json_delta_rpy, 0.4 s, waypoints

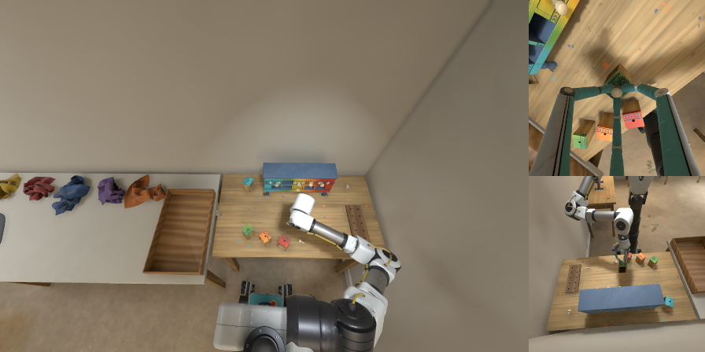R 482 -128 959, 17 2 -98, -95 -28 -17, 16, tips 0 -15 198, 12 7 199, -13 8 199. Base. Camera 45 -4 2040, 54 5 -84, 8 -100 0

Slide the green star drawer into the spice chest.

{"arm": {"position": {"x": 17.1, "y": 31.5, "z": 18.2}, "rotation": {"roll": -13.0, "pitch": -29.0, "yaw": -3.5}, "grip": 0.02, "thumb": {"thumb_x": 0.0, "thumb_y": 17.8, "thumb_z": -6.0}, "index": {"index_x": -22.8, "index_y": -12.3, "index_z": -10.0}, "middle": {"middle_x": 24.0, "middle_y": -15.0, "middle_z": -11.0}}, "base": {"forward": -0.1, "left": 0.0, "turn_left": 0.0}}
